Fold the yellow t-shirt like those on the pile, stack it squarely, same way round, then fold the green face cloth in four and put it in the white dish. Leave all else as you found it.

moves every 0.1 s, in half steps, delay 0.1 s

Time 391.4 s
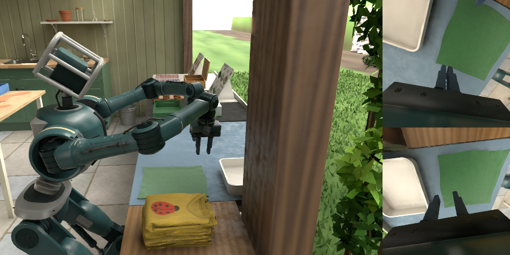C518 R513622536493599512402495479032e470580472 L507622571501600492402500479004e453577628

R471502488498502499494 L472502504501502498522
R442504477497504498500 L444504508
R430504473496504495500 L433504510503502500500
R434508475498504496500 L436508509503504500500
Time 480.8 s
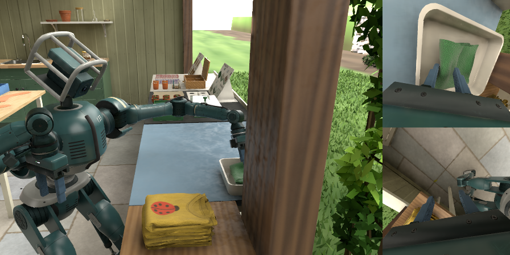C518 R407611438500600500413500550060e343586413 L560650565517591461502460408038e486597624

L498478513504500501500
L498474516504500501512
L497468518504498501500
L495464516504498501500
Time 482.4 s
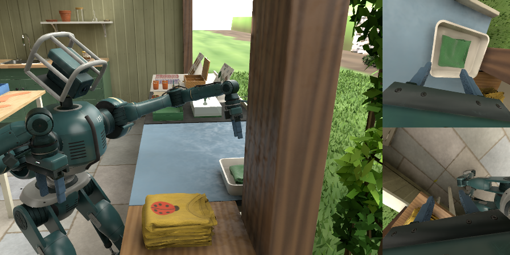C518 R407611438500600500413500550060e343586413 L553620573517596476504476403070e484587626

L497498500502500501520
L486488502503502502500e495488504
L473480502505504504500
L463476502506504502500
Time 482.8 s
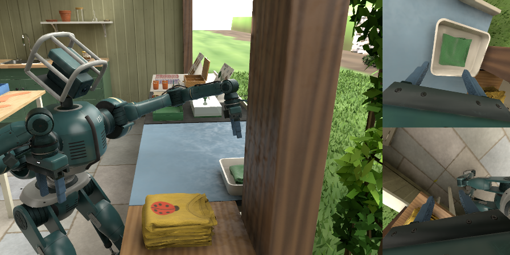C518 R407611438500600500413500550060e343586413 L551618573515596478503477403086e484586626

L457476500508506503500
L454478501508506503500
L451480498508506503520
L448484496508508503500
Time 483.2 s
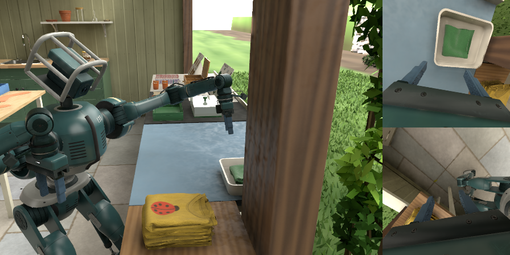C518 R407611438500600500413500550060e343586413 L542613573513598482500482402091e482584629

L444486495508512503500
L439486494509514504500
L436486492509514504500
L433486490510514503500
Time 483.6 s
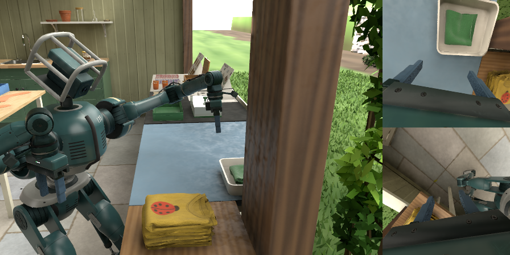C518 R407611438500600500413500550060e343586413 L529610572509599488491489401110e480584632

L428488489510514503500
L424490485509514504500
L421492486509514504500e494488505
L418492483510514503500
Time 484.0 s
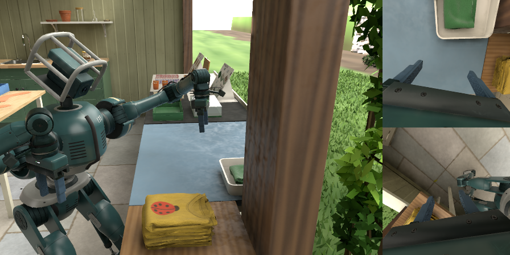C518 R407611438500600500413500550060e343586413 L511607569506600495480496402110e478582633

L420494483508514503500
L450496487505508504500
L482500497
hold
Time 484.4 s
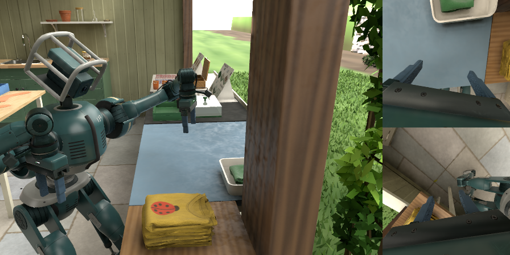C518 R407611438500600500413500550060e343586413 L500606566505600499474500403110e478581633

L500500500
hold
hold
hold
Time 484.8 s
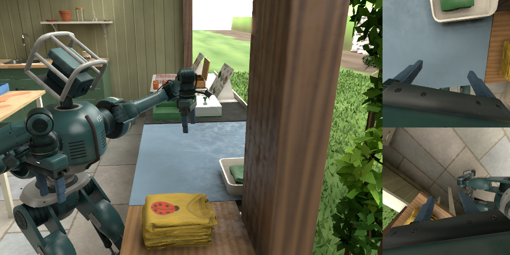C518 R407611438500600500413500550060e343586413 L500606566504600499474500403110e478581633

hold
hold
hold
hold
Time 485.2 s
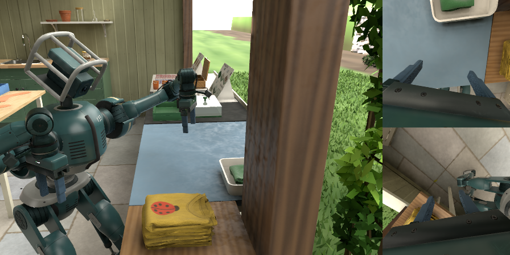C518 R407611438500600500413500550060e343586413 L500606566504600499474500403110e478581633

done
